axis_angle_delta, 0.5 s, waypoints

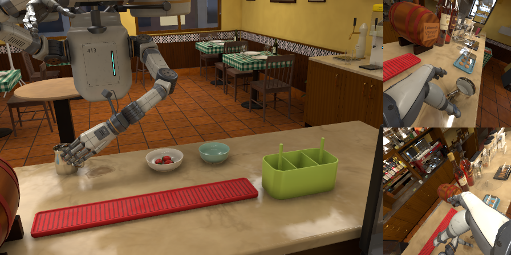R 457 -122 500, 72 50 -48, 47 -86 -19, 96, tips 15 -12 123, 21 106 124, 4 106 125, -13 107 122, -28 104 102. L 483 -109 94, -52 -56 -64, -73 68 -1, 96, tips 15 10 124, 21 -104 125, 4 -104 125, -12 -105 122, -28 -103 103. Camera 1588 -3 559, -90 23 -36, 26 97 -3

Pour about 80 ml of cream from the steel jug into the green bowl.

right position: 0.0 0.0 0.0
left position: -1.1 -1.4 -0.9; rotation: 0.56 -0.29 0.77 0.2; thumb: 0.0 -0.2 0.0; index: 0.0 0.2 0.0; middle: 0.0 0.2 0.0; ring: 0.0 0.2 0.0; little: 0.0 0.0 0.0
